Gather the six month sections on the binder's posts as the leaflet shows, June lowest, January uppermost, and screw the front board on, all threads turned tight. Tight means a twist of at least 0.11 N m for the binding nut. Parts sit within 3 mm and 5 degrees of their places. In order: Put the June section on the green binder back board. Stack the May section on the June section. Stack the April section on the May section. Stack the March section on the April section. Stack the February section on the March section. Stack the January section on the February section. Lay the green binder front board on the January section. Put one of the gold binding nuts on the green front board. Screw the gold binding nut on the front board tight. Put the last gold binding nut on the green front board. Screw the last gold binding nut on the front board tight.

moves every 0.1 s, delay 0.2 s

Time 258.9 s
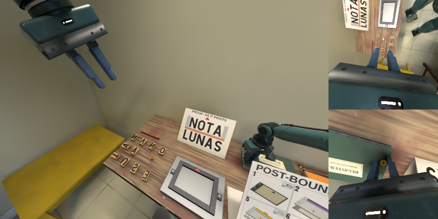C532 R616638340499600500402499482025e626547274 L467521316533593518446534423024e392498268

R500500501501445500500
R500500500501445500500e500498501
R501500499500445500500
R500499500500445500500
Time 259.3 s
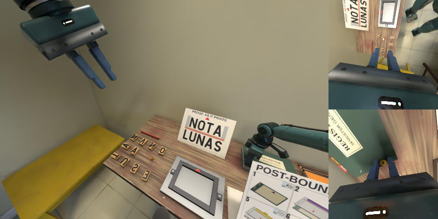C532 R617638340500600500447500415025e626547274 L467521316533593517446534423024e392498268

R500500500500446500500
R500500500501445500500
R500501500501445500500e500498500
R500500500501445500500
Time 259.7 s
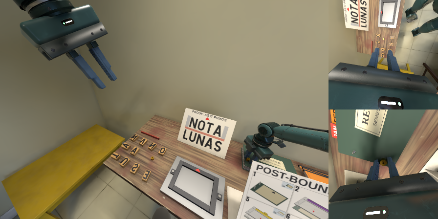C532 R617638340500600499516499401025e626548274 L467521316533593517446534423024e392498268

R500499501500445500500
R500501499500445500500
R500500500501458500500
R500500500500479500500
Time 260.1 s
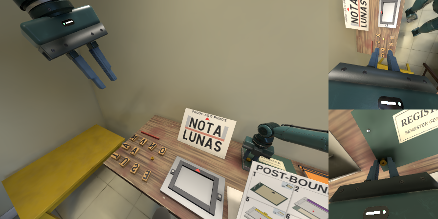C532 R617638340500600499583500445025e626548274 L467521316533593518446534423024e392498268

hold
hold
R500500500500501500475
hold
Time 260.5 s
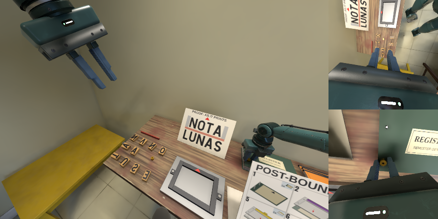C532 R616638340500600499598500481025e626549274 L467521316533593518446534423024e392498268

hold
hold
hold
hold
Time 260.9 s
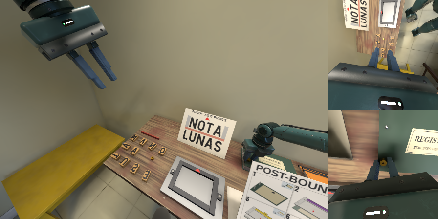C532 R616638340500600499598500480025e626549274 L467521316533593518446534423024e392498268

hold
hold
R500500500500504500500
R500501500500512500500
